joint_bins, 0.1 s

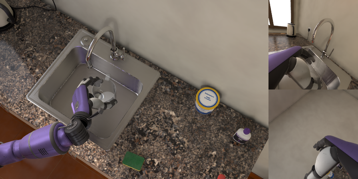R joints 33 32 -24 125 -112 32 -109, 668 -42 1530, -6 100 3, 97 5 24, 168, tips 26 -19 216, 37 182 218, 7 183 219, -22 184 213, -49 181 180. L joints -4 16 5 118 -35 -91 123, 619 714 994, 66 30 -69, 43 -90 1, 104, tips 27 -19 218, 41 -147 219, 11 -150 219, -18 -75 98, -39 -73 89. Torso joints 679. Camera 659 24 2668, 6 37 -93, 98 -21 -2

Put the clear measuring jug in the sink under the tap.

128 128 128 128 128 128 128 255 128 128 128 128 128 128 128 128 128 128 128 128 128 128 128 125 129 131 122 130 136 132 135 128 128 128 128 128 128 128 128 128 128 128 128 128 128 128 128
